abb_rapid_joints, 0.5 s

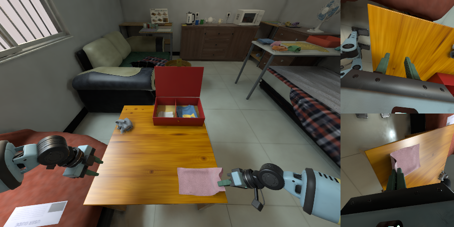R joints 63 69 -73 113 86 -37 28, 363 -242 618, 7 58 -81, -3 81 58, 2. L joints 90 75 -85 119 75 -60 -45, 410 331 692, 8 -20 -98, 100 0 8, 41. Torso joints 330. Base. Head 0 45. Camera 220 0 1233, 71 0 -71, 0 -100 0
T_ROB_R: MoveAbsJ [63.0,68.8,-73.3,113.2,86.2,-36.8,27.7], vmax, fine, tool0;
T_ROB_R: g_MoveTo 2.2;
T_ROB_L: MoveAbsJ [90.5,74.5,-85.5,118.7,74.7,-60.2,-45.1], vmax, fine, tool0;
T_ROB_L: g_MoveTo 40.7;
Set_torso [330.2];
Set_base [0.0,0.0,0.0];
Set_head [-0.1,45.1];

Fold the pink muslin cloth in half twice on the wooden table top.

T_ROB_R: MoveAbsJ [69.7,60.8,-76.5,123.6,54.7,-59.2,61.5], vmax, fine, tool0;
T_ROB_R: g_MoveTo 0.5;
T_ROB_L: MoveAbsJ [90.4,74.5,-85.5,118.6,74.7,-60.1,-45.2], vmax, fine, tool0;
Set_head [0.0,45.1];
